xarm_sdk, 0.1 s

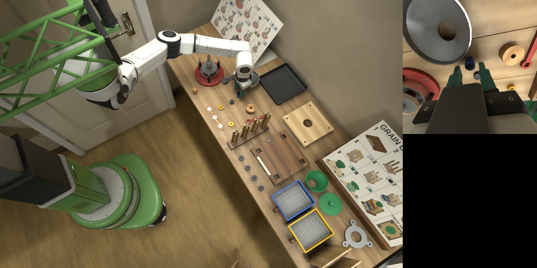R 870 -18 58, 0 0 -100, -1 -100 0, 39. Base. Camera 398 -536 1203, 15 34 -93, 86 -50 -4
arm.set_servo_cartesian([869.6, -17.8, 57.5, 179.8, 0.0, -0.6])
arm.set_gripper_position(355)
base.move(0.0, 0.0, 0.0)

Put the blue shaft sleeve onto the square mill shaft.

arm.set_servo_cartesian([869.8, -17.8, 55.2, 179.8, -0.1, -0.6])
base.move(0.0, 0.1, 0.0)
